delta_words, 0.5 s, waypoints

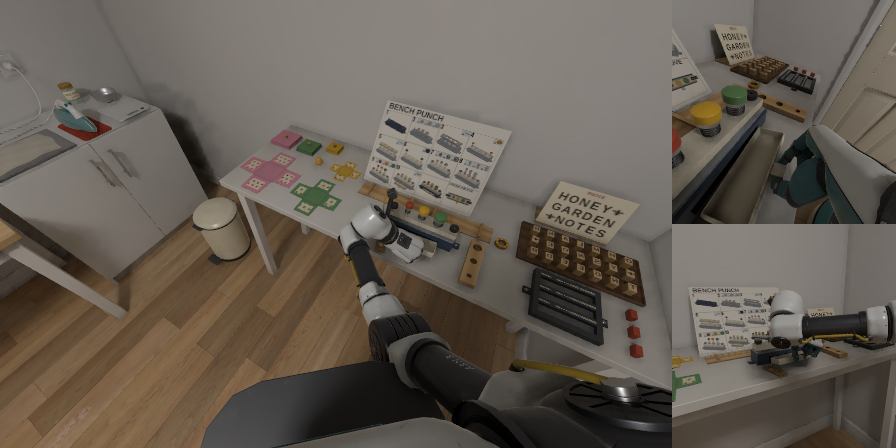R 227 683 461, 22 92 32, 88 -4 -48, 7, tips 16 30 124, 16 60 126, 6 45 62, -10 43 56, -22 42 51. Base. Camera 1517, 0 77 64, 100 0 0

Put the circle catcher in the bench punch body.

R right 4 down 2 away 8 cw 2 close 7t501510497i502489497m500500500r500500500l501499501 B500501500
